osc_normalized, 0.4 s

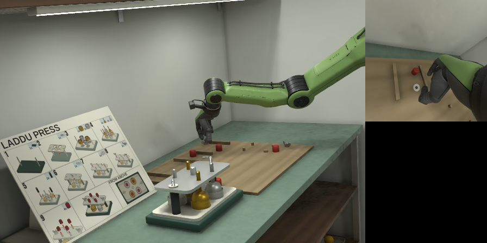R 479 -620 67, 0 0 -100, -23 -97 0, 20, tips 17 22 106, 17 72 108, 6 43 74, -10 40 66. Base. Camera 1382 887 521, -47 -86 -21, -86 49 -10

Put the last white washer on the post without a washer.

[-0.008, -0.004, -0.017, 0.000, 0.000, 0.000, 0.58, 0.000, 0.000, 0.000, 0.000, 0.000, 0.000, 0.000, 0.000, 0.000, 0.000, 0.000, 0.000, 0.000, 0.000, 0.000]
